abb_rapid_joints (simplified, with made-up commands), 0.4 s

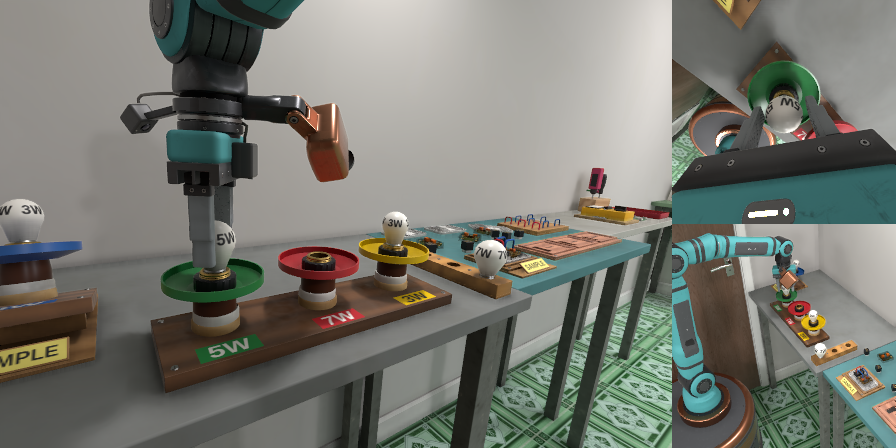R joints -18 -1 111 0 70 135, 602 170 869, 1 -1 -100, 89 -45 1, 58. Camera 226 237 978, 84 -50 -21, -50 -87 5
MoveAbsJ [-17.6,-1.3,110.8,-0.4,70.2,134.8], v10, fine, tool0;
g_MoveTo 58.3;

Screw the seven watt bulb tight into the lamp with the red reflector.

MoveAbsJ [-17.6,-1.5,110.0,-0.4,71.2,135.0], v10, fine, tool0;
